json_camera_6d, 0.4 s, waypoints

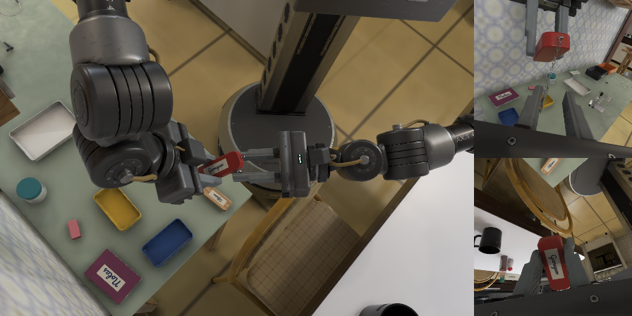R -44 21 618, 49 16 86, -28 -90 33, 29. L 4 16 672, -100 5 7, -2 -93 37, 28. Camera 900, 12 -37 -92
{"right": {"position": [-0.044, 0.021, 0.618], "rotation": [-0.824, 0.403, 0.398, -0.283, -0.902, 0.327], "gripper": 0.029}, "left": {"position": [0.004, 0.016, 0.672], "rotation": [-0.083, -0.366, -0.927, -0.022, -0.929, 0.369], "gripper": 0.028}}

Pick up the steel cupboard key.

{"right": {"position": [-0.044, 0.021, 0.618], "rotation": [-0.824, 0.403, 0.398, -0.283, -0.902, 0.327], "gripper": 0.000}, "left": {"position": [0.004, 0.016, 0.672], "rotation": [-0.084, -0.366, -0.927, -0.022, -0.929, 0.369], "gripper": 0.003}}
